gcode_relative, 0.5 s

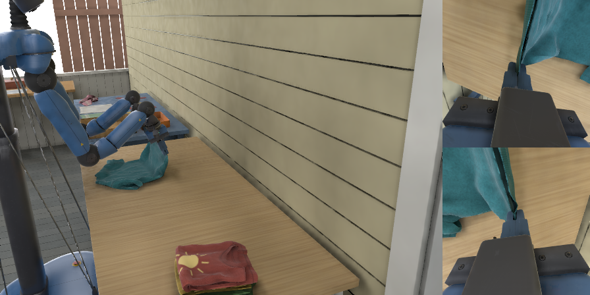R 554 -137 135, 31 0 -95, 95 2 31, 4. L 547 155 135, 31 1 -95, -95 -2 -31, 5. Base. Camera 141 -1859 753, 36 88 -33, 92 -39 -3

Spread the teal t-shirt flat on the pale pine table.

T1 G91 G1 X31.9 Y0.3 Z-33.5 A0.1 B5.7 C0.1 S0.1
T2 G91 G1 X31.8 Y0.1 Z-32.9 A-0.3 B5.8 C0.0 S0.0
